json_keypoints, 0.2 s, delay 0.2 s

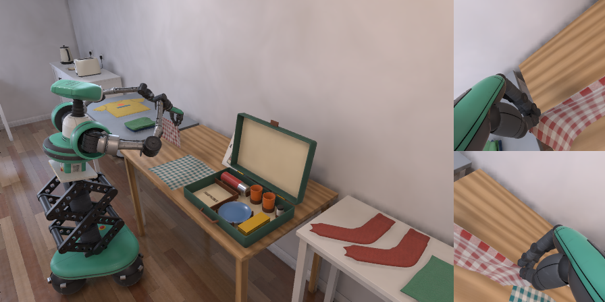R 630 -94 207, 0 0 -100, 100 -1 0, 0, tips 15 36 125, 25 47 125, 8 50 126, -10 43 56, -22 42 51. L 638 137 206, -1 -1 -100, -100 2 1, 0, tips 16 -40 124, 24 -47 125, 6 -47 124, -10 -43 56, -22 -42 51. Base. Camera -277 -1731 973, 56 69 -47, 77 -63 -1
{"right": {"points": [629.5, -94.1, 327.2, 619.7, -93.6, 207.2, 639.7, -93.8, 207.2], "thumb": [14.6, 36.4, 124.8], "index": [24.8, 47.3, 124.7], "middle": [7.9, 50.4, 125.7], "ring": [-10.5, 42.8, 55.9], "little": [-21.9, 42.0, 51.1]}, "left": {"points": [639.2, 138.2, 326.2, 628.3, 136.9, 206.3, 648.3, 136.4, 206.1], "thumb": [15.8, -39.6, 124.0], "index": [23.9, -46.7, 124.5], "middle": [6.2, -47.5, 123.9], "ring": [-10.0, -43.2, 55.9], "little": [-21.7, -41.6, 51.1]}, "base": [0.0, 0.0, 0.000]}

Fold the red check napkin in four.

{"right": {"points": [626.0, -95.1, 275.7, 617.0, -94.6, 155.6, 637.0, -94.9, 155.8], "thumb": [18.5, 67.9, 110.8], "index": [18.8, 34.2, 118.2], "middle": [4.2, 35.7, 117.1], "ring": [-10.7, 42.9, 55.9], "little": [-21.5, 42.0, 51.1]}, "left": {"points": [635.2, 139.0, 274.4, 625.1, 137.9, 154.5, 645.0, 137.5, 154.4], "thumb": [18.6, -66.8, 111.2], "index": [18.2, -33.9, 118.0], "middle": [4.6, -36.4, 117.6], "ring": [-10.1, -43.4, 55.6], "little": [-21.3, -41.4, 51.6]}}
